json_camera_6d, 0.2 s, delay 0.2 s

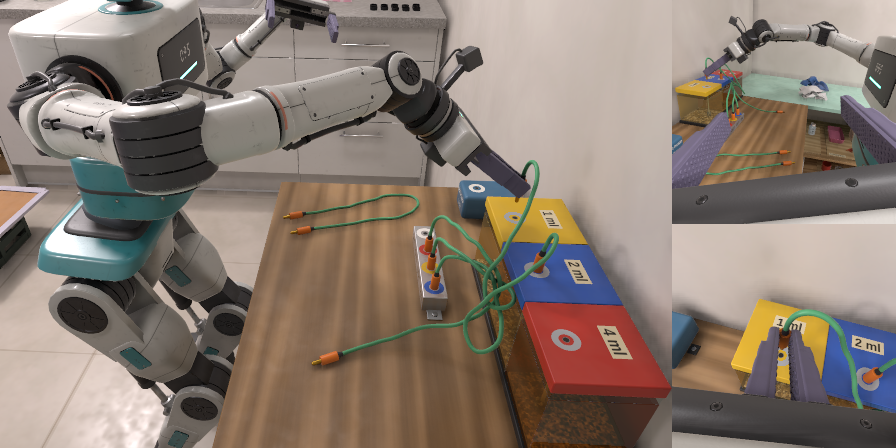R 268 -60 763, 77 46 44, 11 59 -80, 12. L -70 -423 1107, 10 63 -77, -96 -14 -24, 128. Base. Camera 603, 1 -82 -58
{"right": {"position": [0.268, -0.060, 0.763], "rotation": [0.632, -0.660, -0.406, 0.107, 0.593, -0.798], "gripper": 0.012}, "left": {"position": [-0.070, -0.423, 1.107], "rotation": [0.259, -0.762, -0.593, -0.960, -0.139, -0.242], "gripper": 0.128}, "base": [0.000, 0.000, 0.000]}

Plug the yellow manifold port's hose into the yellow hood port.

{"right": {"position": [0.271, -0.047, 0.774], "rotation": [0.614, -0.681, -0.400, 0.110, 0.575, -0.810], "gripper": 0.000}, "left": {"position": [-0.070, -0.423, 1.107], "rotation": [0.259, -0.762, -0.593, -0.960, -0.139, -0.242], "gripper": 0.128}, "base": [0.000, 0.000, 0.000]}
